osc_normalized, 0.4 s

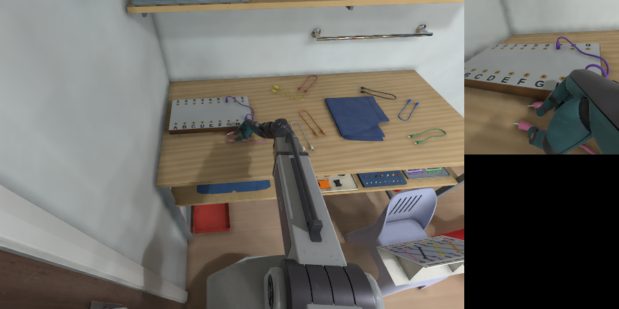R 682 89 867, -5 71 -70, 100 3 -3, 4, tips 15 31 122, 15 64 123, 6 36 87, -9 32 79, -18 32 70. Base. Head -5 53. Camera 28 165 1606, 60 -5 -80, -8 -100 0

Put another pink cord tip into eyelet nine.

[0.002, 0.144, -0.122, 0.003, -0.005, 0.011, 0.91, 0.000, 0.000, 0.000, 0.000, 0.000, 0.000, 0.000, 0.000, 0.000, 0.000, 0.000, 0.000, 0.000, 0.000, 0.000, 0.000, 0.000, 0.000, 0.000, 0.000]
